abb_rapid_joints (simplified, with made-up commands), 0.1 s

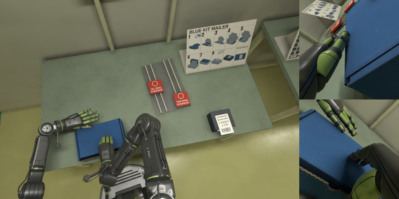R joints 75 11 -123 127 15 -106 129, 345 -20 881, 26 0 -97, 97 -3 26, 96, tips 15 -9 124, 21 101 126, 4 102 125, -13 103 121, -28 102 104. L joints 38 20 -36 63 89 -66 -84, 536 70 831, 15 -31 -94, -2 95 -32, 27, tips 57 -105 72, 27 -143 97, 5 -151 106, -17 -145 97, -40 -123 85. Torso joints 475. Base. Camera 181 -221 1945, 32 -10 -94, -31 -95 0
T_ROB_R: MoveAbsJ [75.2,11.2,-123.1,127.1,14.9,-105.7,128.7], v10, fine, tool0;
T_ROB_R: g_MoveTo 95.6;
T_ROB_R: Set_thumb [14.8,-8.8,123.9];
T_ROB_R: Set_index [20.9,101.2,125.7];
T_ROB_R: Set_middle [4.3,102.3,125.2];
T_ROB_R: Set_ring [-12.7,102.9,121.4];
T_ROB_R: Set_little [-28.1,101.9,103.6];
T_ROB_L: MoveAbsJ [38.2,20.2,-35.7,63.3,88.8,-65.6,-84.0], v10, fine, tool0;
T_ROB_L: g_MoveTo 27.1;
T_ROB_L: Set_thumb [56.7,-105.0,71.8];
T_ROB_L: Set_index [26.6,-143.5,96.9];
T_ROB_L: Set_middle [4.8,-150.7,105.6];
T_ROB_L: Set_ring [-17.2,-144.8,97.1];
T_ROB_L: Set_little [-40.4,-123.1,84.9];
Set_torso [475.2];
Set_base [0.0,0.0,0.0];

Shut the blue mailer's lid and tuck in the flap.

T_ROB_R: MoveAbsJ [75.3,10.7,-123.5,126.9,14.6,-106.1,129.0], v20, fine, tool0;
T_ROB_R: Set_thumb [14.7,-9.1,124.4];
T_ROB_R: Set_index [21.0,102.7,126.0];
T_ROB_R: Set_middle [4.3,102.3,125.1];
T_ROB_R: Set_ring [-12.6,103.1,121.4];
T_ROB_R: Set_little [-28.0,101.9,103.1];
T_ROB_L: MoveAbsJ [38.0,20.2,-36.2,63.1,87.5,-64.7,-84.2], v50, fine, tool0;
T_ROB_L: g_MoveTo 31.6;
T_ROB_L: Set_thumb [54.1,-100.2,80.7];
T_ROB_L: Set_index [26.0,-143.5,96.9];
T_ROB_L: Set_middle [4.8,-153.6,101.4];
T_ROB_L: Set_ring [-17.1,-145.2,96.5];
T_ROB_L: Set_little [-40.6,-124.0,84.3];
Set_base [0.1,0.0,0.0];
